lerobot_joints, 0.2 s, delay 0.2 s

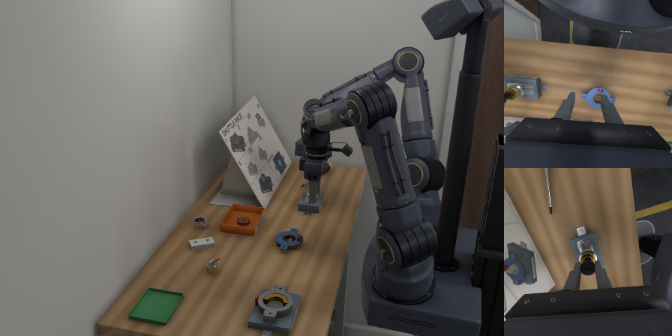R joints 26 17 33 109 -33 63 -60, 404 -246 957, 0 0 -100, -99 13 1, 25. L joints -47 29 -3 101 -14 65 57, 344 -36 999, 0 0 -100, -8 100 0, 48. Torso joints 483. Base. Camera -4 1431 1737, 32 -86 -40, -94 -34 0
{"right_j1.pos": 25.9, "right_j2.pos": 16.8, "right_j3.pos": 32.5, "right_j4.pos": 109.1, "right_j5.pos": -32.6, "right_j6.pos": 63.1, "right_j7.pos": -60.0, "right_grip.pos": 23, "left_j1.pos": -47.1, "left_j2.pos": 28.9, "left_j3.pos": -2.5, "left_j4.pos": 100.9, "left_j5.pos": -14.1, "left_j6.pos": 65.3, "left_j7.pos": 56.8, "left_grip.pos": 44, "t1.pos": 482.6, "forward.pos": 0.0, "left.pos": 0.0, "turn_left.pos": 0.0}

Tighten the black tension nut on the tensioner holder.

{"right_j1.pos": 19.1, "right_j2.pos": 15.9, "right_j3.pos": 24.4, "right_j4.pos": 109.2, "right_j5.pos": -30.6, "right_j6.pos": 61.4, "right_j7.pos": -14.1, "right_grip.pos": 14, "left_j1.pos": -47.1, "left_j2.pos": 28.9, "left_j3.pos": -2.5, "left_j4.pos": 100.8, "left_j5.pos": -14.1, "left_j6.pos": 65.4, "left_j7.pos": 56.8, "left_grip.pos": 44, "t1.pos": 482.4, "forward.pos": 0.1, "left.pos": 0.1, "turn_left.pos": 0.0}
